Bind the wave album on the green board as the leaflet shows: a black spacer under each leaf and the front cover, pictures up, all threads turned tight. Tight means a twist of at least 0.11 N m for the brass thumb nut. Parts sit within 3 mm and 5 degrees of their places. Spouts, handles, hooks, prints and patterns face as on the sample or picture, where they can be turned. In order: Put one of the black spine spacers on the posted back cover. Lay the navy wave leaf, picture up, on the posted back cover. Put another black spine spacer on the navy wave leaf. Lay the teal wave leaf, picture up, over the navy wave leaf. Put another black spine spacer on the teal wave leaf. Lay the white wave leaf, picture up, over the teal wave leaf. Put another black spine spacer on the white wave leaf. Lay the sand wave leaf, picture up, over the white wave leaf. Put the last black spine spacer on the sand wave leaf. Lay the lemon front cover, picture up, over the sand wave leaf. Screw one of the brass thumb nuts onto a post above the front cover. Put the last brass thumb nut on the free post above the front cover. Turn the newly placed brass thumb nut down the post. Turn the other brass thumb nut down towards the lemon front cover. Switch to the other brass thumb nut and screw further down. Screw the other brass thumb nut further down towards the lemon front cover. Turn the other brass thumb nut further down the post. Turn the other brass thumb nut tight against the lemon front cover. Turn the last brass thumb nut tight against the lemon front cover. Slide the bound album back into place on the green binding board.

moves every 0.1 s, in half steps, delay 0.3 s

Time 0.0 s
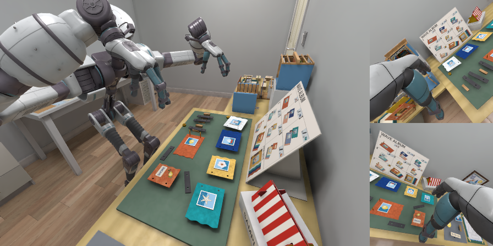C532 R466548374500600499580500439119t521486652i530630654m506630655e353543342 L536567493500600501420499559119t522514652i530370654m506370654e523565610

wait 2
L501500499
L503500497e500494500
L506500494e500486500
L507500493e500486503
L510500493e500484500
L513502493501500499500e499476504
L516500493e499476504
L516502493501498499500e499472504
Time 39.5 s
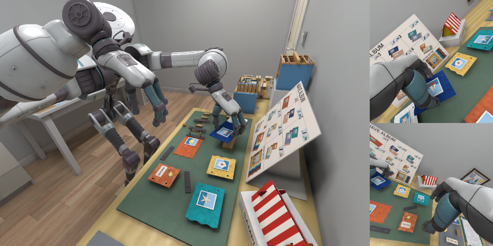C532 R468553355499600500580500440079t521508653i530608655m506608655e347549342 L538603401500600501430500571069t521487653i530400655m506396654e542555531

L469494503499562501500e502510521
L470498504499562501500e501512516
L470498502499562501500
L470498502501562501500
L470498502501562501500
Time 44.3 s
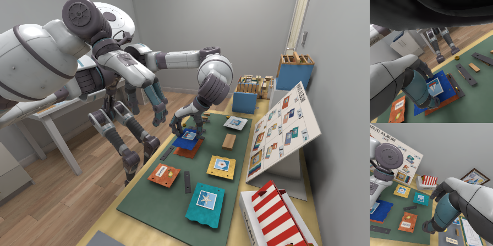C532 R468553355499600500580500440079t521508653i530608655m506608655e347549342 L498607403500600500591500459069t521487653i530400655m506396654e531549495

L509504514
L504504510
L503506506
hold
L501502501
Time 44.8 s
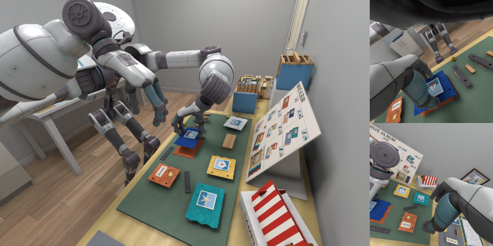C532 R468553355499600500580500440079t521508653i530608655m506608655e347548342 L500608406500600500591500459069t521487653i530400655m506396654e533549498

hold
hold
L499502501
L499504501
L497506500
L497504500
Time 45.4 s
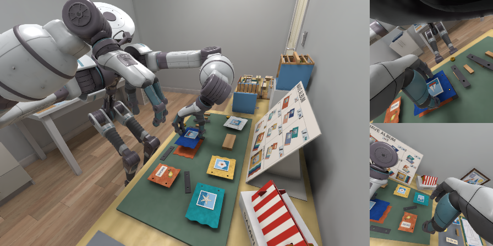C532 R468553355499600500580500440079t521508653i530608655m506608655e347548342 L500609407500600500591500459069t521487653i530400655m506396654e533549499

L497504500
L499504501
L499504501
L500504500
L500504500
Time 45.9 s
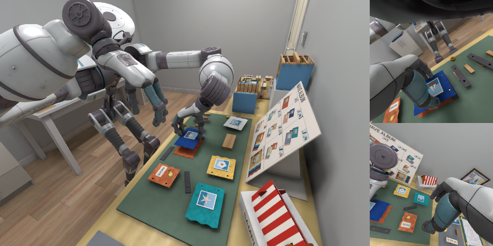C532 R468553355499600500580500440079t521508653i530608655m506608655e347548342 L500610407500600500591500459069t521487653i530400655m506396654e533550499

L500504500
hold
hold
hold
L500506500
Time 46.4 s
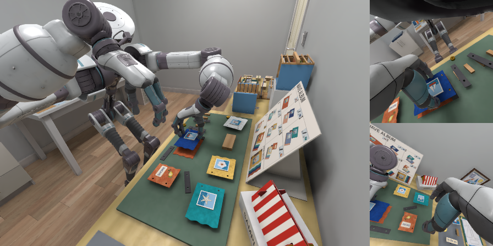C532 R468553355499600500580500440079t521508653i530608655m506608655e347548342 L500611408500600500591500459069t521487653i530400655m506396654e533551499

L500514500
L500522500
L501522499e500506500
L501522499t501488499i500510499m500507500e500504500
L500516500t500491499i500509499m500508500
L499512501t499503501i500500501m500501501
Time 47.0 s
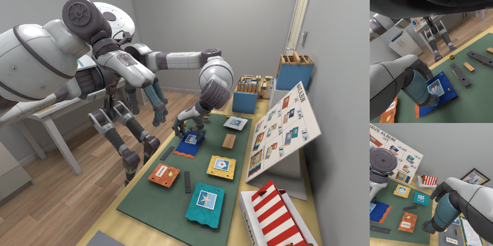C532 R468553355499600500580500440079t521508653i530608655m506608655e347548342 L500614408500600500591500459051t522476653i530408654m506401654e533552499

Lt499503501i500500501m500501501
Lt499500501i500503501m500503501
Lm500505500
L501502499t500497501i500506500m500506500
Lt500497500i500506499m500506499
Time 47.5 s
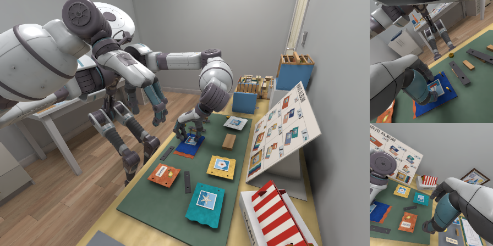C532 R468553355500600500580500440079t521508653i530608655m506608655e347549342 L500617408500600500591500459040t522470653i530413655m506407655e533553499

Lt499496500i500506500m500506500
Lt499495500i500505500m500505500
Li500499500m500505500
L500502500500500500500t500503500i500493499m500499500
Lt500509500i500488499m500494500
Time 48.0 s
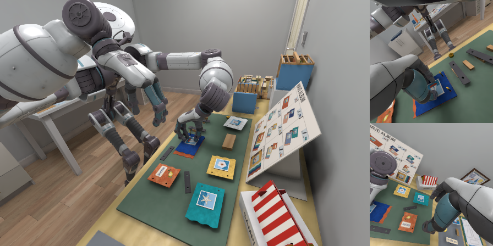C532 R468553355499600500580500440079t521508653i530608655m506608655e347549342 L500617408500600500591500459027t522466653i530422655m506416655e533553499

Lt500515499i500488500m500490500
Lt500518499i500489500m500489500
L500502500t500515499i500490500m500489500
Lt500510500i500490500m500489500
Lt500508501i500490500m500489500
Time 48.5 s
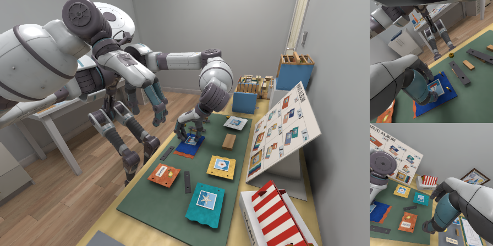C532 R468553355499600500580500440079t521508653i530608655m506608655e347549342 L500617408500600500591500459044t521474653i530410654m506411655e533553499

Lt500506501i500492500m500491500
Li500495500m500495500
hold
hold
hold
